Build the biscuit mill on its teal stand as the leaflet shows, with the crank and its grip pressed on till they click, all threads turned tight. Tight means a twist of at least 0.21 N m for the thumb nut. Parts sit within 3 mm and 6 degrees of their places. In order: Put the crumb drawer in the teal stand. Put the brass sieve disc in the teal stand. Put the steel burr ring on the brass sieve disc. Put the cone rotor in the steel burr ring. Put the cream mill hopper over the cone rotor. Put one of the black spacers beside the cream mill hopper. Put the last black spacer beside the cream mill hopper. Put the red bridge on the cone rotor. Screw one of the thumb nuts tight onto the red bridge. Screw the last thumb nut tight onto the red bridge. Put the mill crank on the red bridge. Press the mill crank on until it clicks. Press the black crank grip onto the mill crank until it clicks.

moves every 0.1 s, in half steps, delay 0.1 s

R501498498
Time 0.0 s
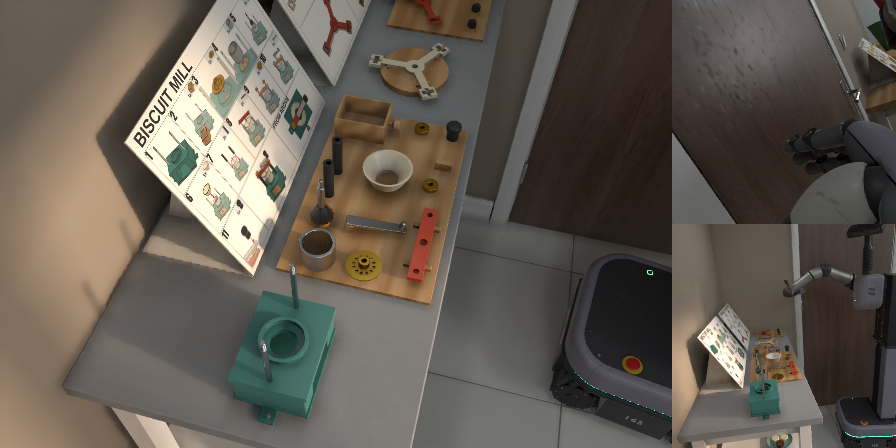C552 R620639565533516593595493468081t513490603i518589604m503590605r489590602e644604508

B501502502
B504506507
B508513514
B511520522
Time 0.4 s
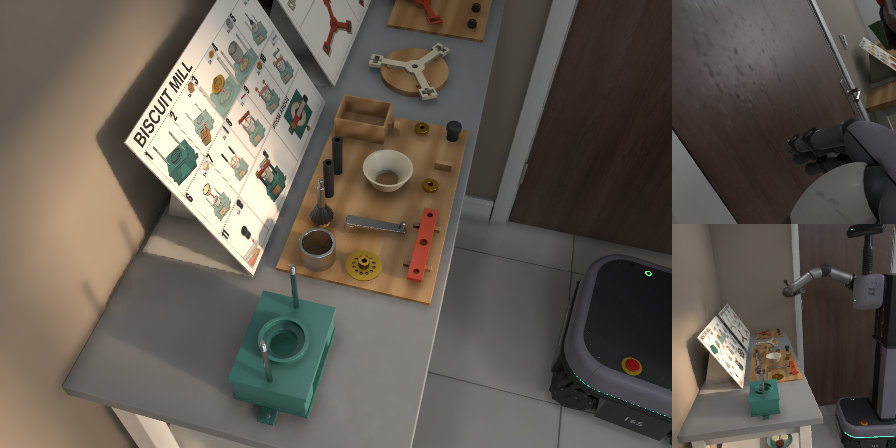C552 R616639562531517594595493470081t513490603i518589604m503590605r489590602e641604505

B515527529
B518533535
B521539541
B523544548
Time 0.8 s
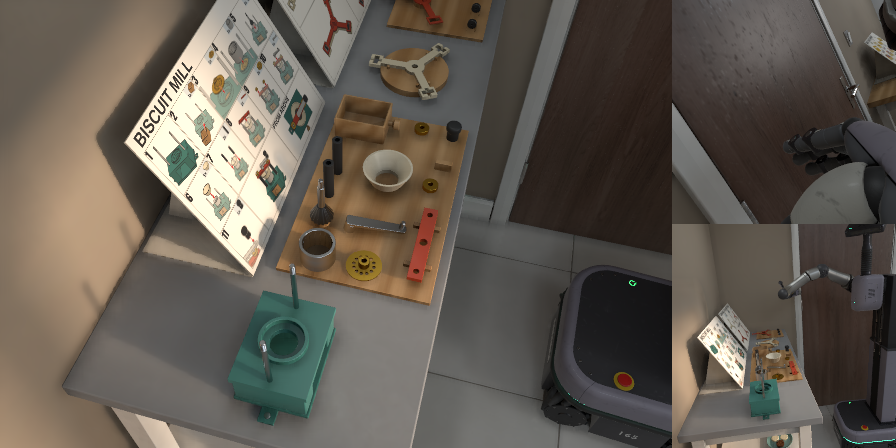C552 R594639543521516596598493480081t513490603i518589604m503590605r489590602e625604489

B526549553
B528554558
B530558562
B531561565
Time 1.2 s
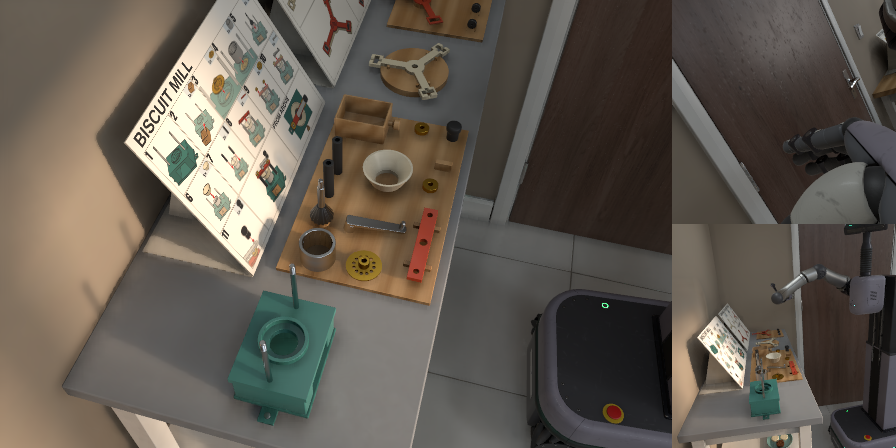C552 R562639507505516599600492496081t513490603i518589604m503590605r489590602e602604458

B532563567
B533565569
B534566570
B534566571
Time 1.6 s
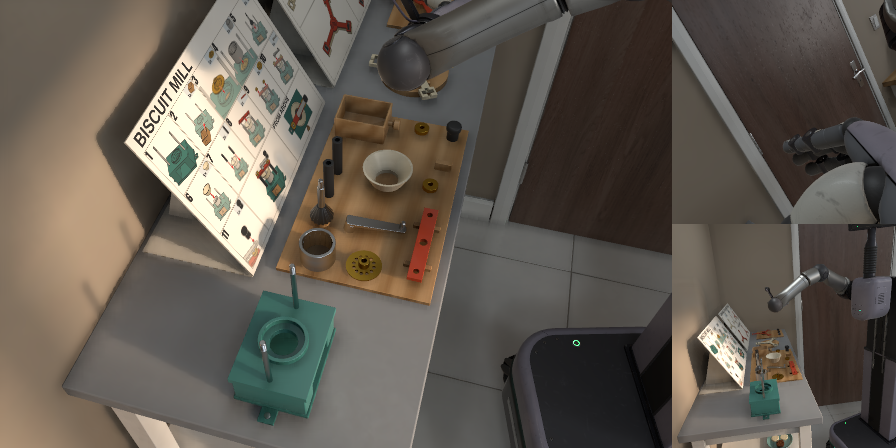C552 R533639456485516598598492516081t513490603i518589604m503590605r489590602e582604417

B533566570
B533565569
B532562566
B530559564
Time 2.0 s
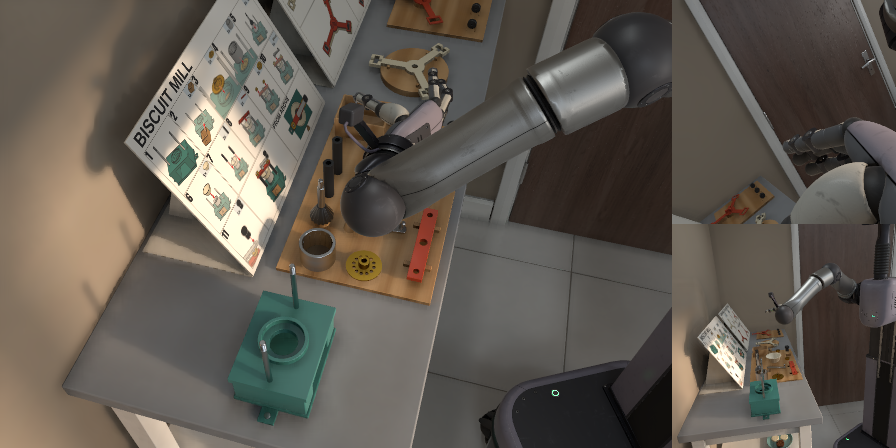C552 R514639400466516593593492536081t513490603i518589604m503590605r489590602e570604372

B529556560
B527552556
B525547551
B522542545
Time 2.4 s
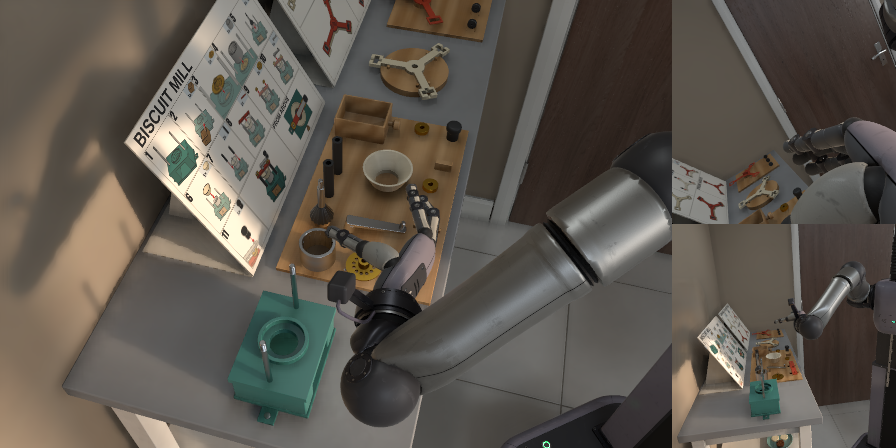C552 R508639353451516586586492551081t513490603i518589604m503590605r489590602e567604334

B520537539
B517530533
B513524526
B510517519
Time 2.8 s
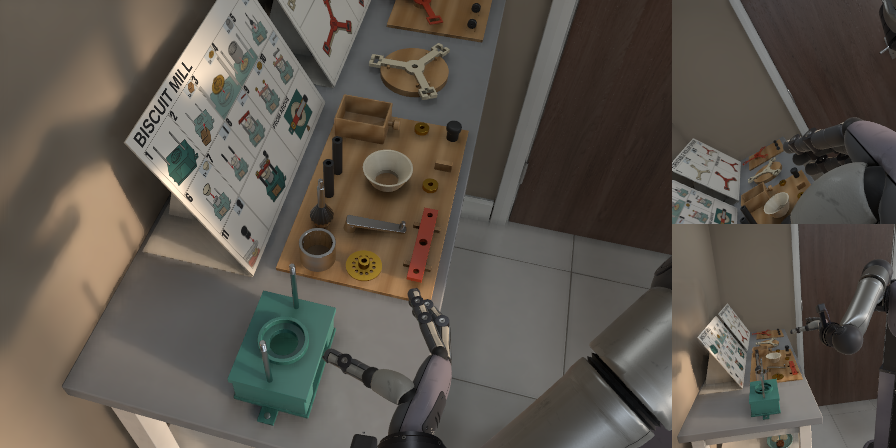C552 R508639323442516580580492559081t513490603i518589604m503590605r489590602e569604311

B506510511
hold
hold
hold
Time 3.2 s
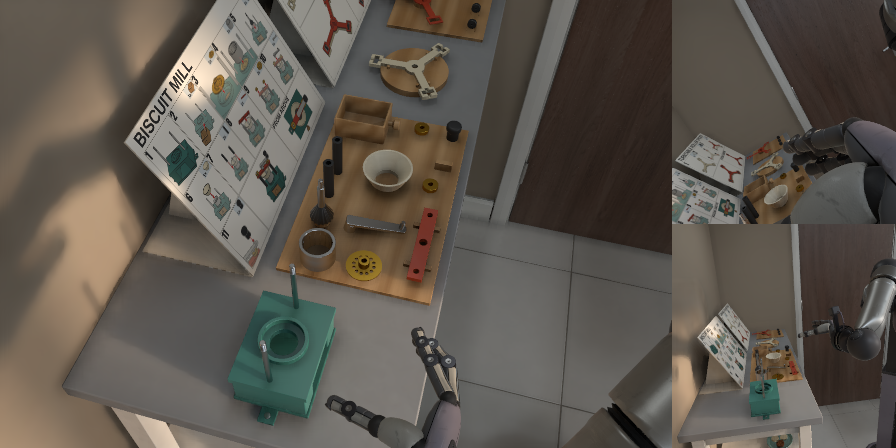C552 R508639318441516579579493561081t513490603i518589604m503590605r489590602e569604307

hold
hold
hold
hold
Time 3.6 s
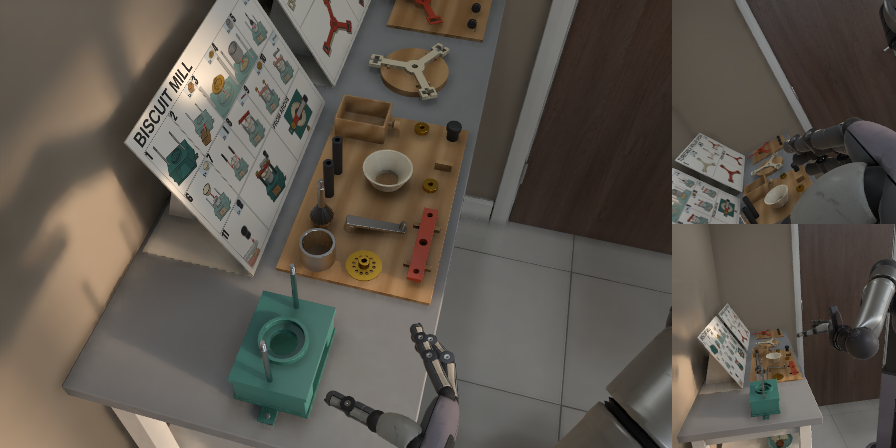C552 R508639318441516579579492561081t513490603i518589604m503590605r489590602e569604307

hold
hold
Rr500498500
Ri501500500m501500500r500479500
Ri502500500r501453487
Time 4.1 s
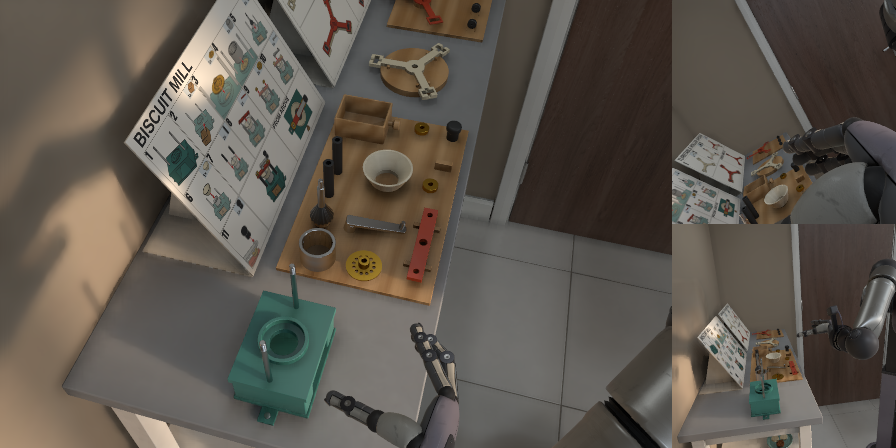C552 R508639318441516579579493561081t513490603i518589604m503590605r489589602e569604307

Rm502500500r502449465
Rr502465454
Rr501488467
Rr501498484
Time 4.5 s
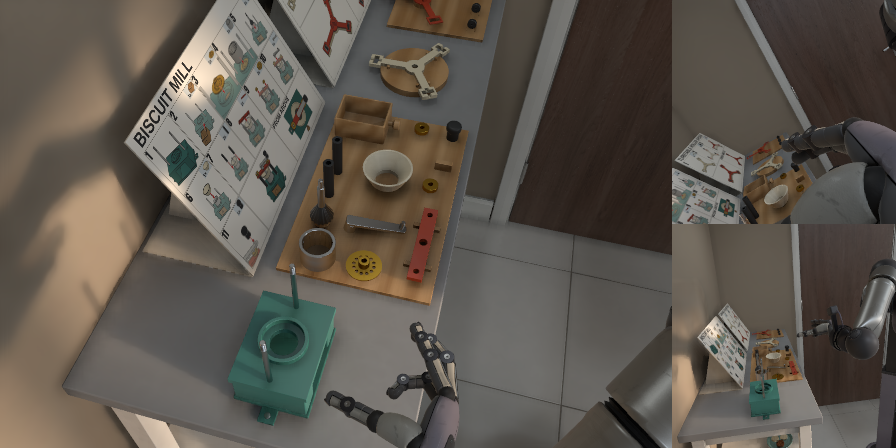C552 R508639318441516579579493561081t513490603i520589604m505590605r491534565e569604307

Rr500500495
R502498504t500504501i500492501m500495500
R499494519499494494500t500512501i500485501m500488500
R495490538499490487500t500511501m500488500
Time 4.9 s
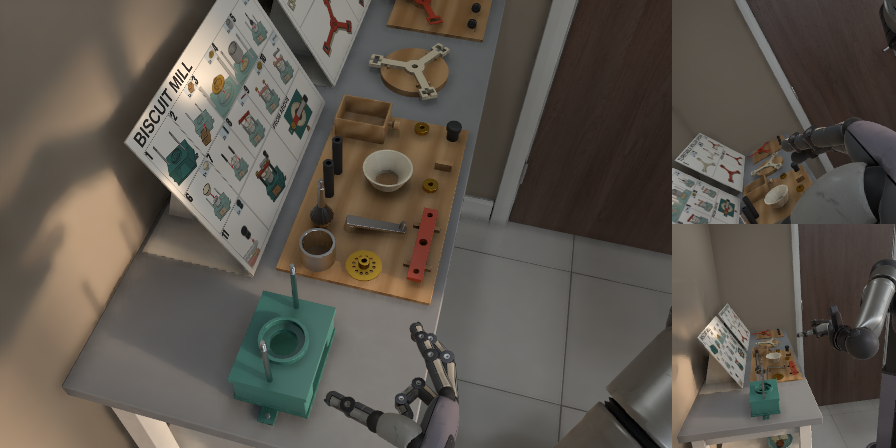C552 R508639319441516579579492561081t513491604i520584605m505587605r491534556e569604307

R491496569500482478500t500513500i500489500m500488500
R488508594502474472500t500510500i500496500m500490500e503432548
R485522613504468466500t500505500i500496500m500495500e498430559
R486530622506466463500i501500500m500499500
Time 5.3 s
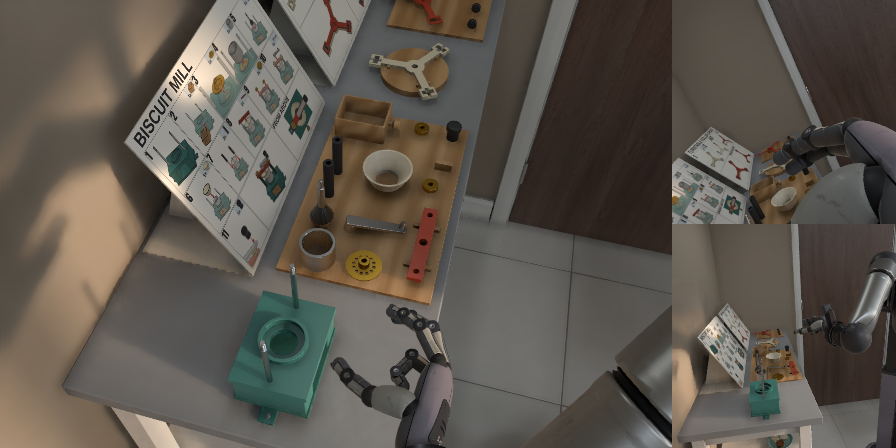C552 R506639329436522573572484568054t513506604i520572605m505573605r491534556e570594313

R485538626509464462500t500512499i500494499m500496499r500500499
R487542627513464463500t500501500i500499500m500499500r501500500
R490546630515462464500t501516499i499492500m500491499r500500499
R492546631517462465500t500496500i500501500m500500501r500500501
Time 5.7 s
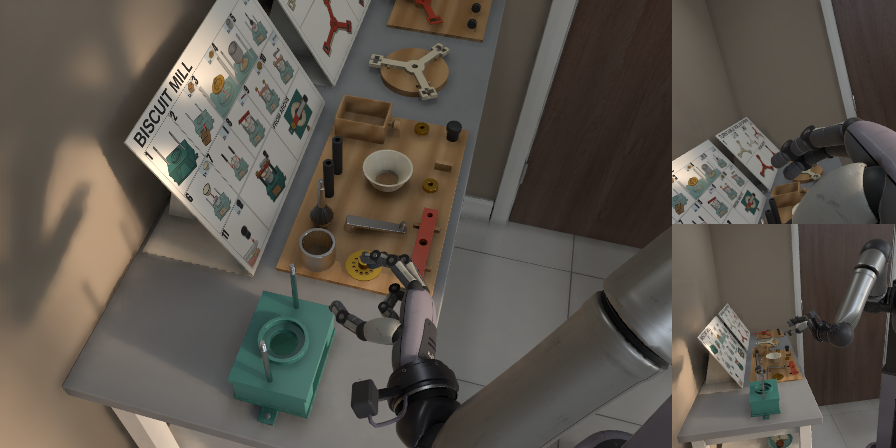C552 R503645348428532562553467579045t513512604i520568605m505570605r492534555e569588321

R494548635517462468500
R497552637519462469500m500503500
R502554638521462470500i500502500
R505556640521460470500
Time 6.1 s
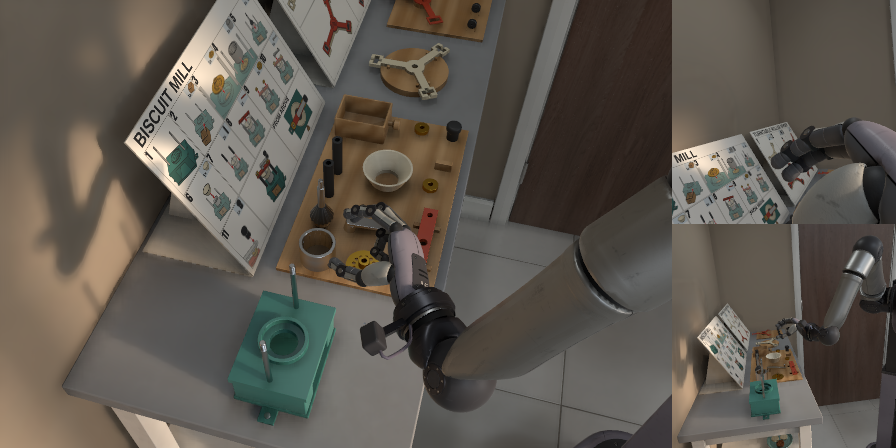C552 R501653368422539550529452583047t513510604i520569605m505569605r492534556e566587327

R511556642521460470500
R514558644519460472500
R520560643519460472500
R523560642517460473500
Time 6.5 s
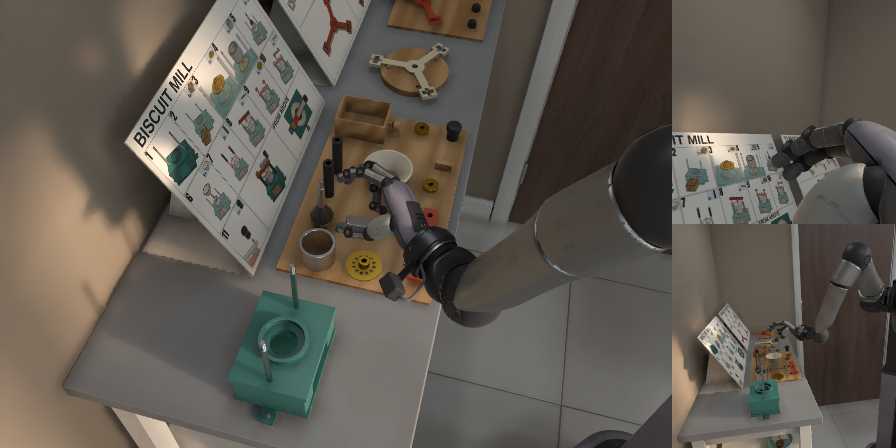C552 R502663390420546538503441580048t513509604i520569605m505569605r492534556e557593333

R528560641517460473500
R533560642515462471500
R537560640513462470500
R539558639513462468500
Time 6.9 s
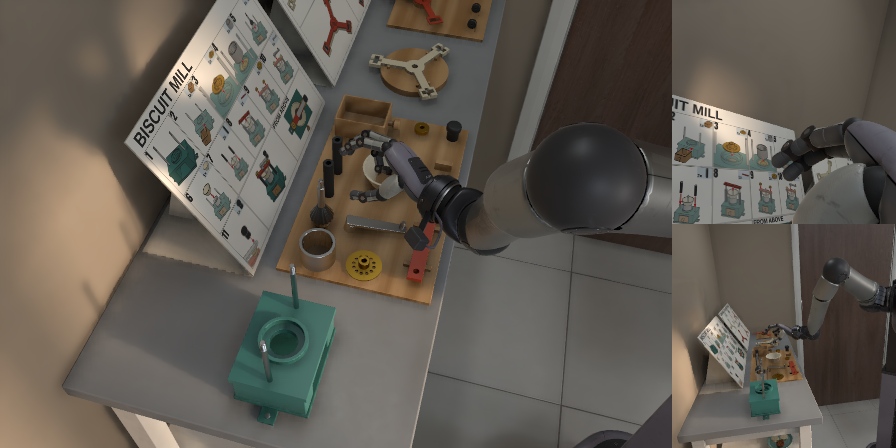C552 R505672412421555525478435573048t513509604i520569605m505569605r492534556e545605347

R543558637511464466500
R546556637512464465500
R547556635512466462500
R548556634513466460500
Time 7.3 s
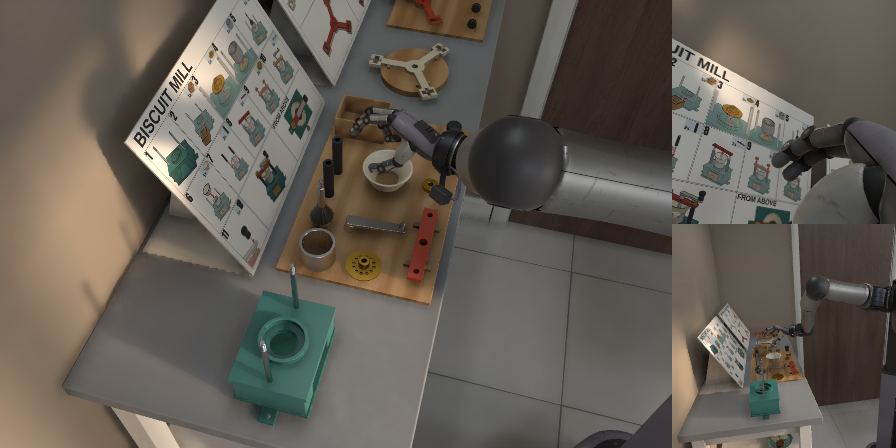C552 R511682433428568514453437562048t513509604i520569605m505569605r492534556e540620365

R550556632511468459500
R551554630512470458500
R552554629514470459500
R551552626517472458500
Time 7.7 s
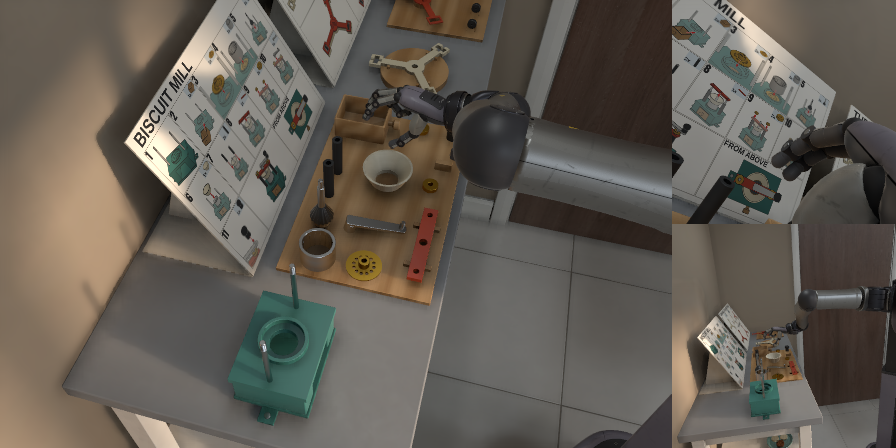C552 R519692453442581507431446548048t513509604i520569605m505569605r492534556e544632383

R550548620516474460500
R546542610516476463500
R538532592514480469500
R530522569514484476500
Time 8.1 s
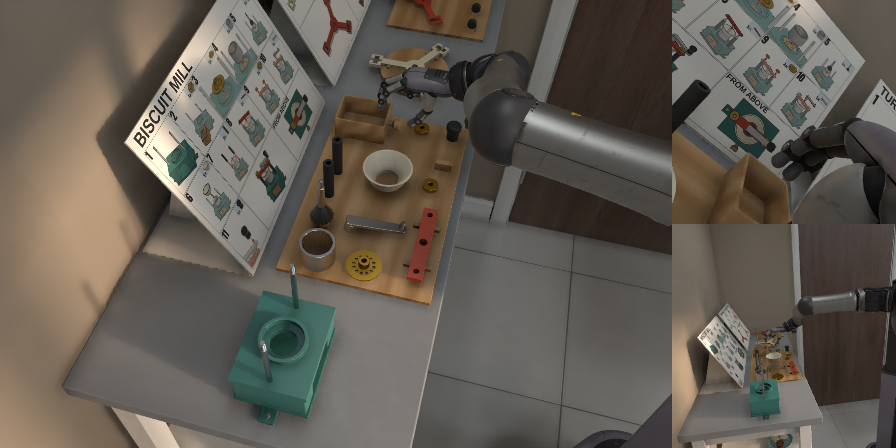C552 R526700471459591507415459533048t513509604i520569605m505569605r492534556e553639399

R518510541
R508504520506496492500
hold
R502498501
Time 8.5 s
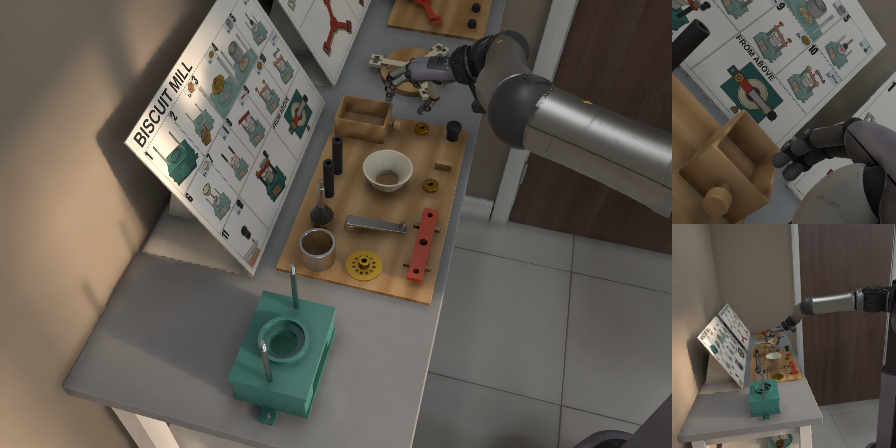C552 R530703479466594509410465527048t513509604i520569605m505569605r492534556e557640404

hold
hold
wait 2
R501496496
hold
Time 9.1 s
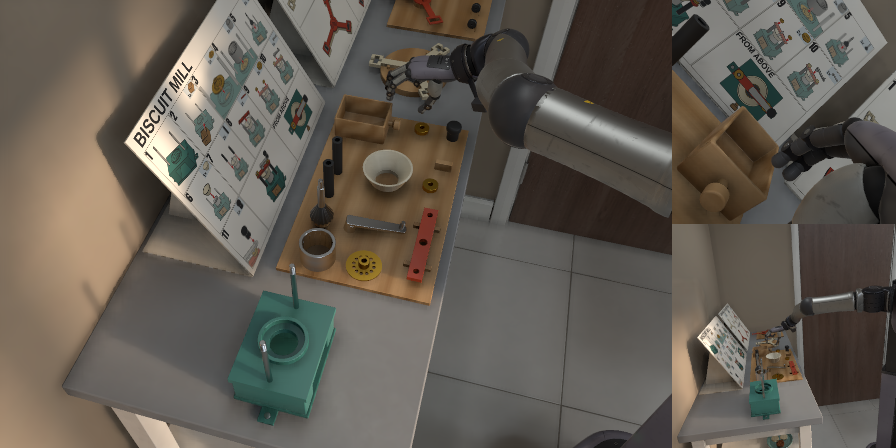C552 R530703479467594510410466527048t513509604i520569605m505569605r492534556e557640404

hold
R501496496
R501498496
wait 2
R499494497500506500500t500496500i500505500m500505500
R499488497501514503500t500487500i500513500m500513500
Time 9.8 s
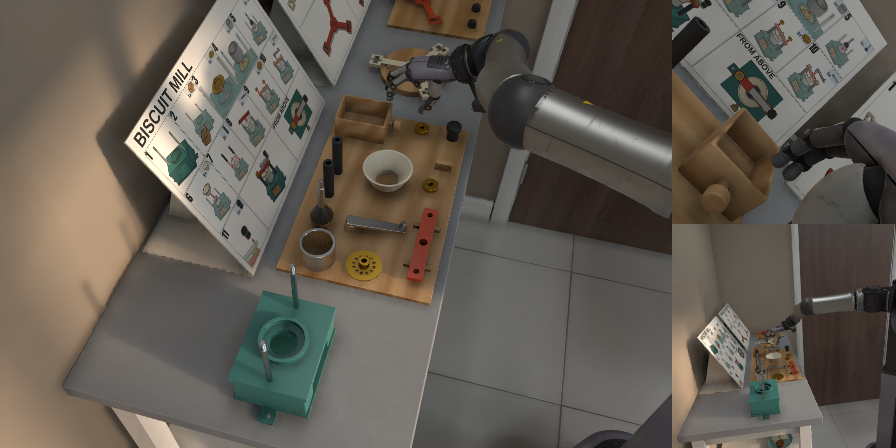C552 R530702479467594510410466527048t513509604i520569605m505569605r492534556e556640403

R498482496501526503500t500481499i500519499m500520500
R496480495502536504500
R492480494502544504500m500509500
R490482493502550504500
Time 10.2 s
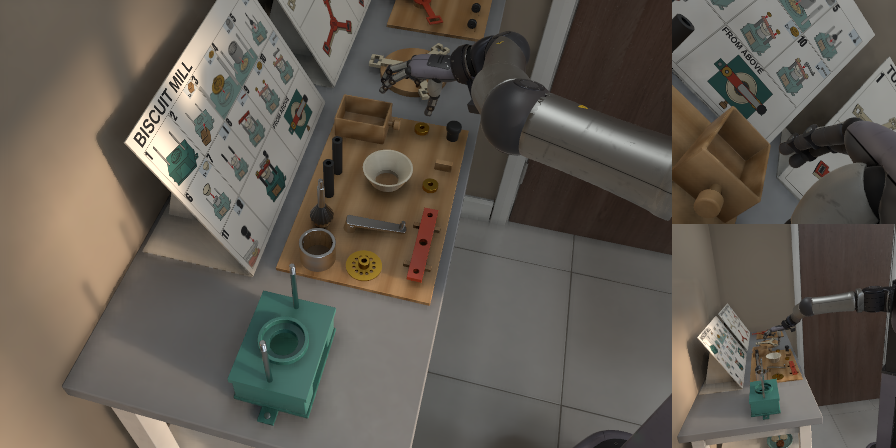C552 R529700479467593514415464539081t513491604i520588604m505588605r492534556e552639398

R487484494499552504500e462492439
R485486494498552503500
R482490495498552503500
R482492495496552502500
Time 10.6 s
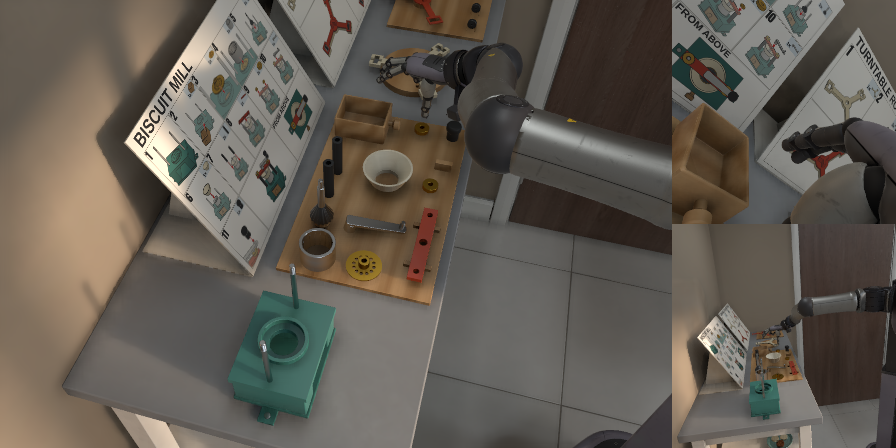C552 R527698478470593522429463560081t513489603i520589604m505590605r492534556e546638388

R481496496494552501500
R481498496492552502500
R481500496489550502500
R480502498487550501500
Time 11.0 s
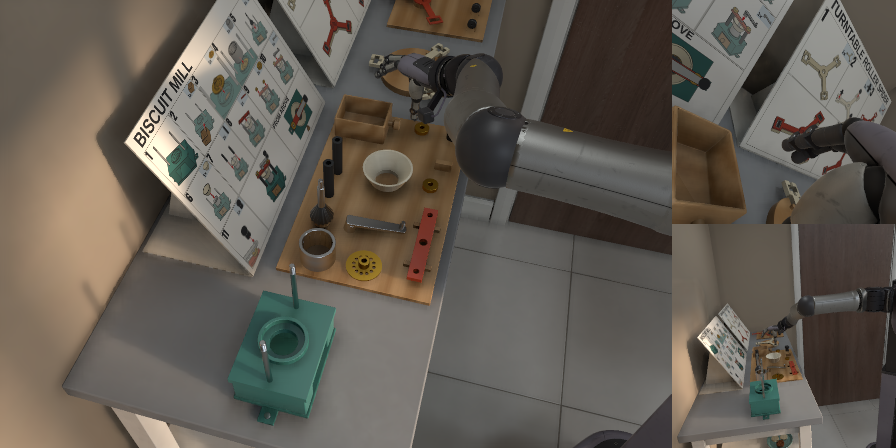C552 R525698478476594526449465578081t513489603i520589604m505590605r492534556e543634382

R481502499484550501500
R481502499483548503500
R483502500481548506500
R484504501480546508500
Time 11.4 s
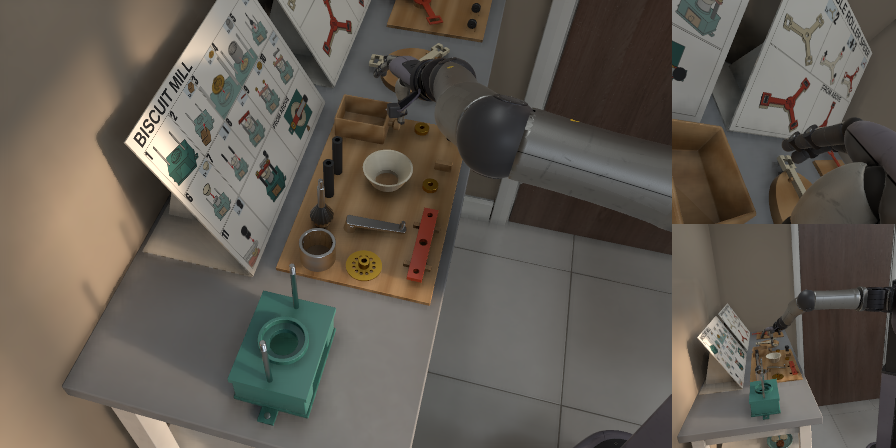C552 R521699478482595524472472592081t513489603i520589604m505590605r492534556e544626383

R486504503479546510500
R486506503479544510500
R487506501478544511500
R489508502476544513500
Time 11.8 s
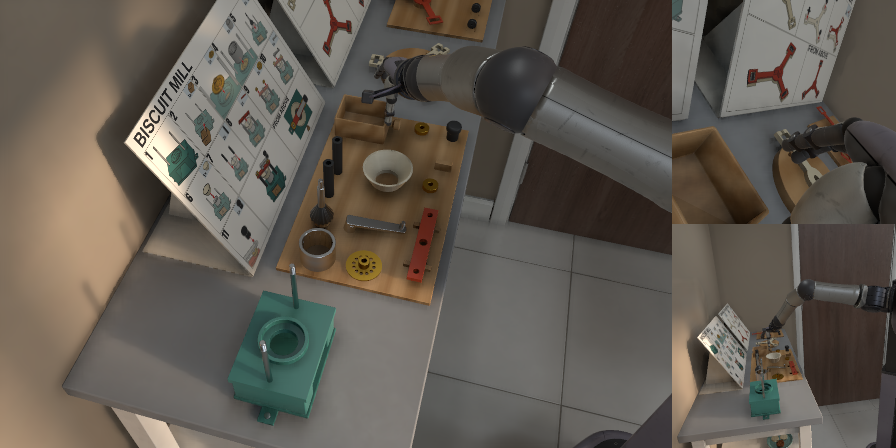C552 R519700479482597517496482598081t513489603i520589604m505590605r492534556e551617393

R490508500475542515500
R491508499477538516500
R493506500483532515500e529508539
R494506498486524513500
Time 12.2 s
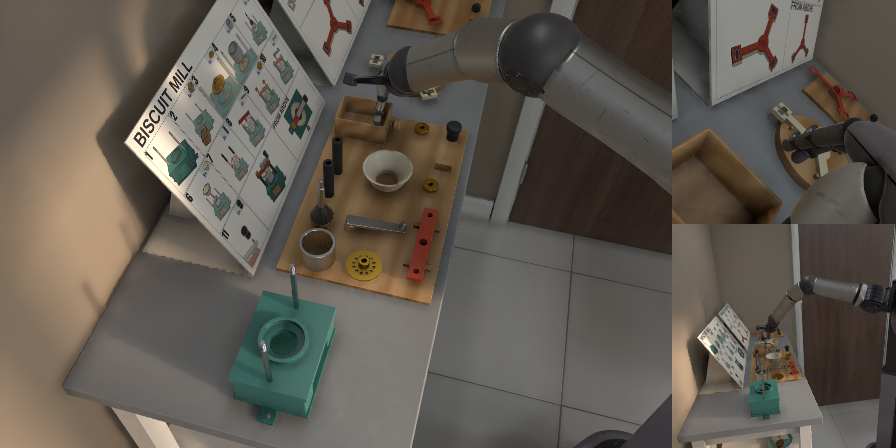C552 R517701479478597510519495598081t513489603i520589604m505590605r492534556e557616401

R497502498493516507500
hold
hold
hold
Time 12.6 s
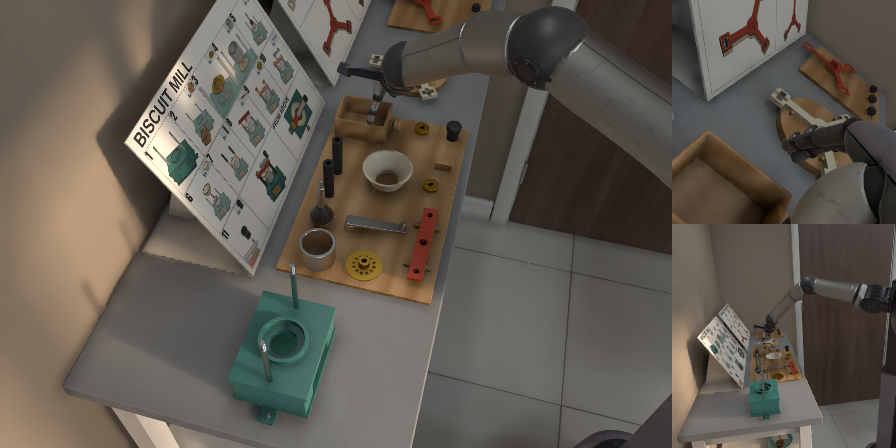C552 R516702479474596508528500596081t513489603i520589604m505590605r492534556e558616403

hold
R503518495500498500500
R505536493500496500500
R505550493
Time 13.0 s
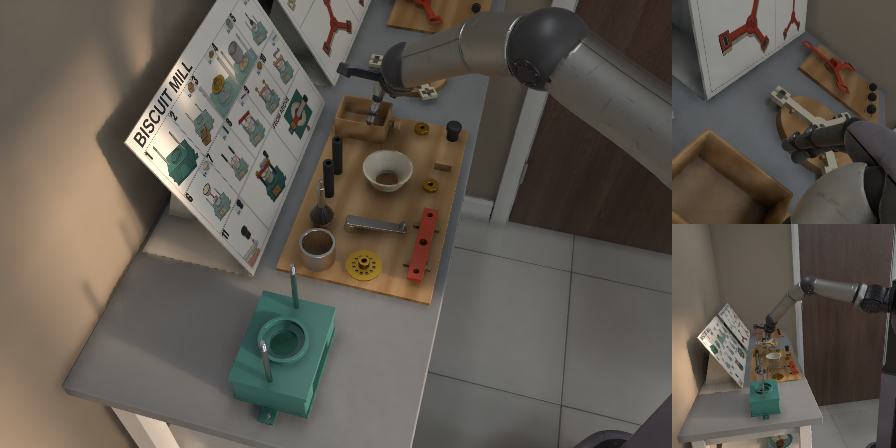C552 R517704478474596507527500596081t513489603i520589604m505590605r492534556e558618403

R502550494
R501536496
hold
hold
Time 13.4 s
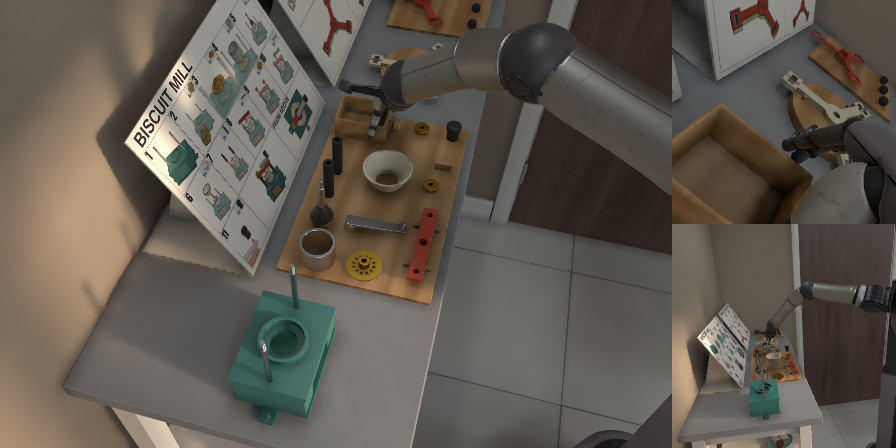C552 R517711478474596507526500596081t513489603i520589604m505590605r492534556e557622403

hold
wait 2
Rt500505501i500492501m500495500
R501498498
Rt500507501i500492501m500495500
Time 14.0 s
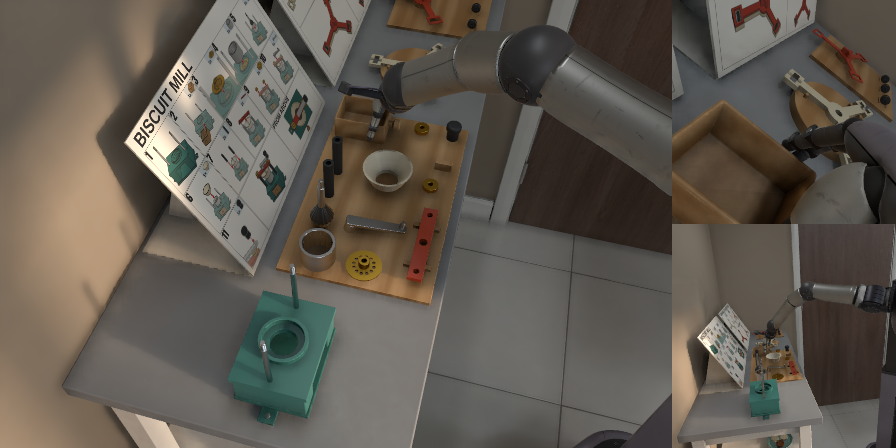C552 R517711478474596507526500596081t513492604i520585605m505587605r492534556e557623403

Rt500507500i500494500m500495500
Rt500506500i500495500m500495500
Rt500505500i500495500m500495500
Rt500501500i501500500m500495500
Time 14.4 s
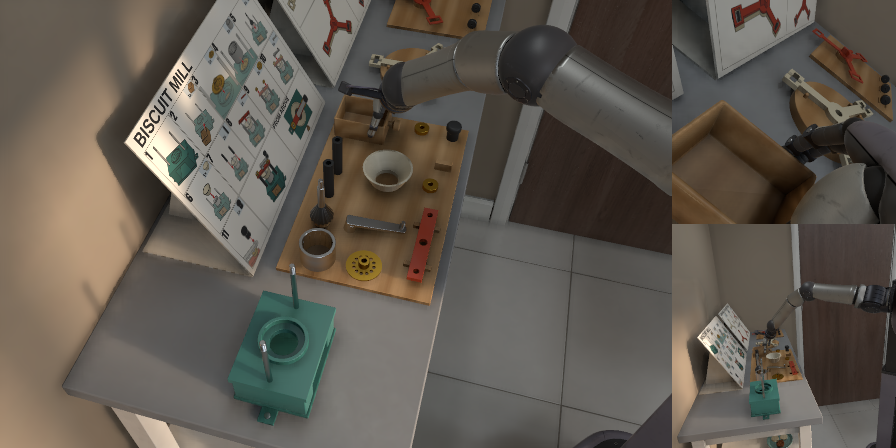C552 R517711478474596507526500596069t513499604i520578605m505581605r492534556e557623404

Rm500495500
Rm500495500
Rt500504500i500498500m500499500
Rt500513501i499494501m500497500r500500498
Rt500521500i499490500m500493499
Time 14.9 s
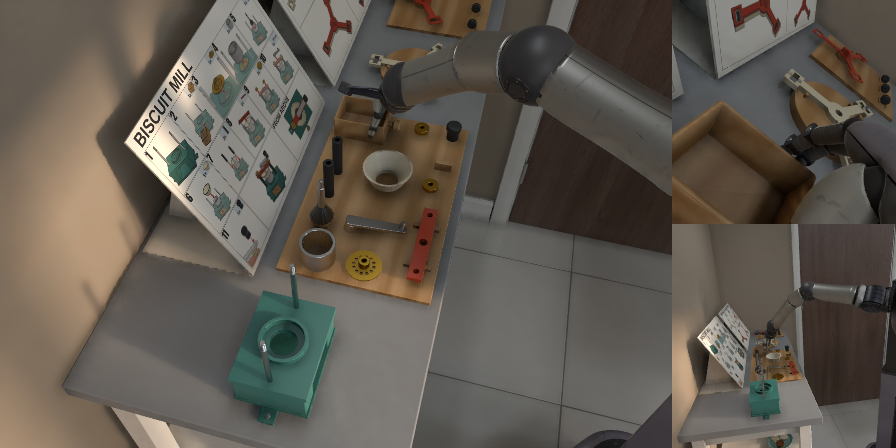C552 R517711478474596507526500596065t513500604i520578605m505578605r492534555e557623404

Rt501525499i499488500m500489499r500500497
hold
Rt501524499i499487500m500488499r500500498
Rr500500498
Rr500500498
hold
Rr500500498
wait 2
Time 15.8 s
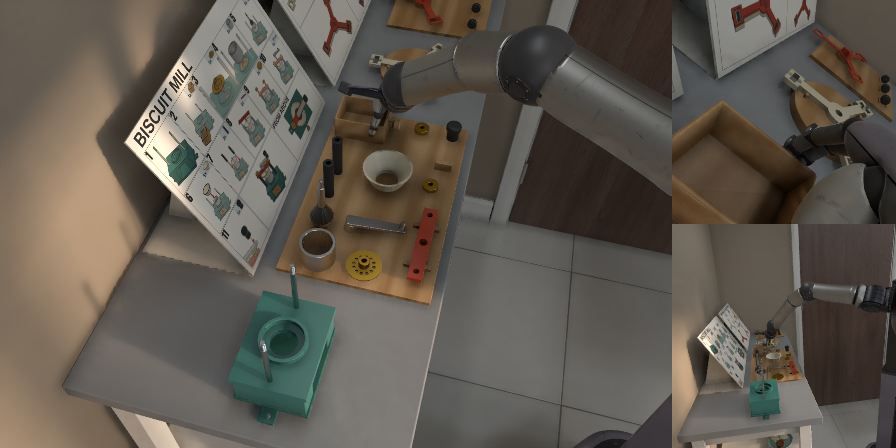C552 R517711478474596507526500596064t512501604i520577605m505577605r492534550e557623404

R501476496t502524499r500501498
R502452490
R505420472
R510398451502502501500
R515388425502504501500r500501499
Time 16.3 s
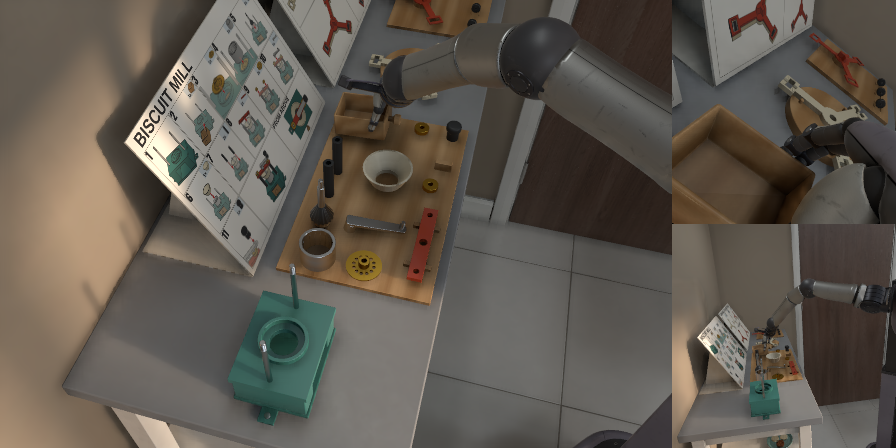C552 R517704476474596507526500597064t513501604i520577605m505577605r492535548e556614399

R521390403e497382410
R527404385500506500500
R529416371
R527430363499506497500
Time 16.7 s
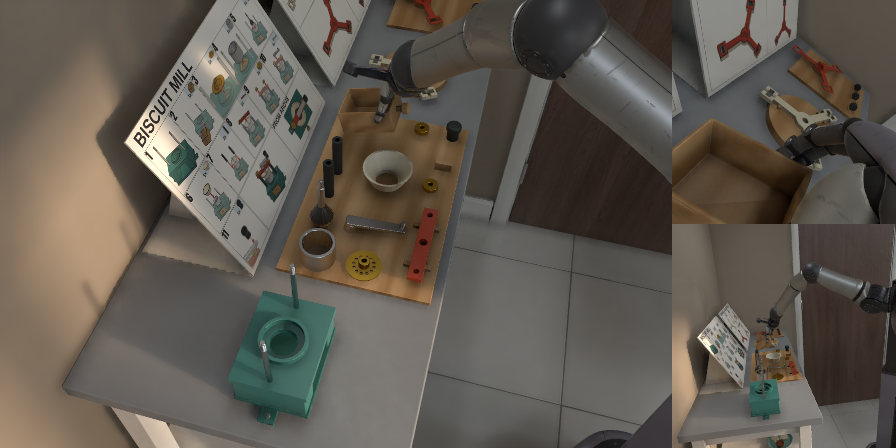C552 R519688462473596508528500596064t513501604i520577605m506577605r492536547e555596384

R526440355
R523452351499504497500
R521460347499504497500
R518470344498504499500e530458377
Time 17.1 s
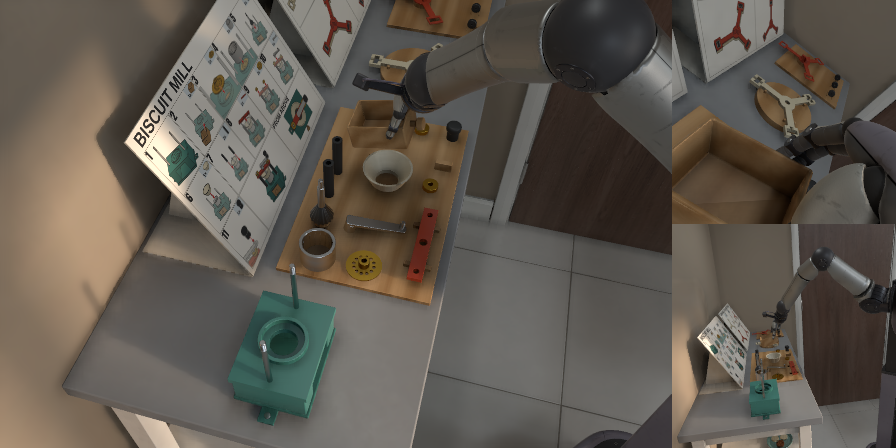C552 R523679440474596509531499595064t513501604i520577605m506577605r492536547e557586363

R515476345498504499500e536466381
R509484343499504497500e540474389
R505490343499504497500e543482393
R499498341501504498500e542490400
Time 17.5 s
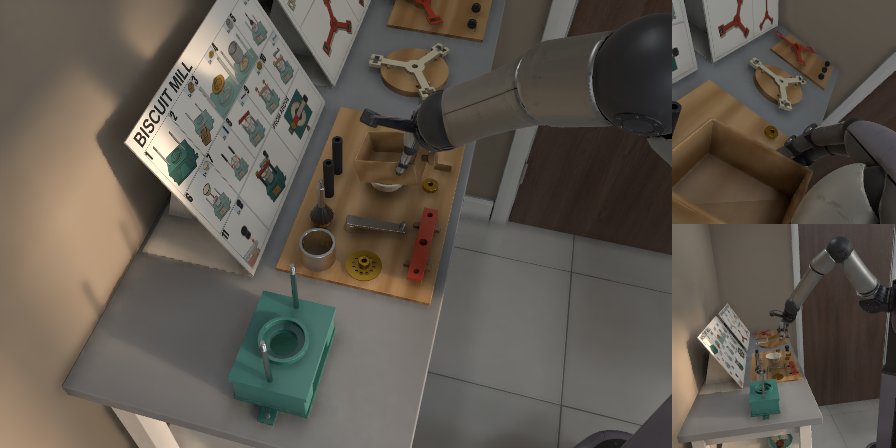C552 R525676417475596509533499594064t513501604i520577605m506577605r492536547e562582345

R493504342500504500500e541498409
R487512343498504499500
R481520345498504499500
R475530346498504499500
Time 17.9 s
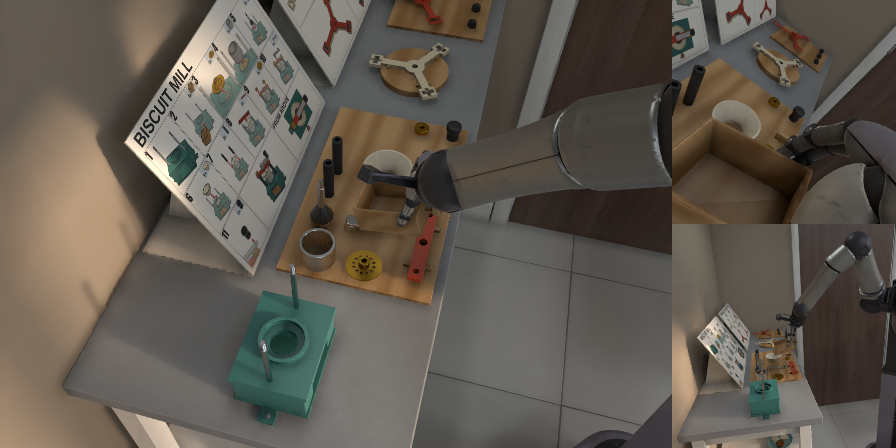C552 R523676393475596510535499594064t513501604i520577605m506577605r492536547e568582331

R470540347498504499500
R466550352498504499500
R466562360498504499500
R465578371498504499500e473566455
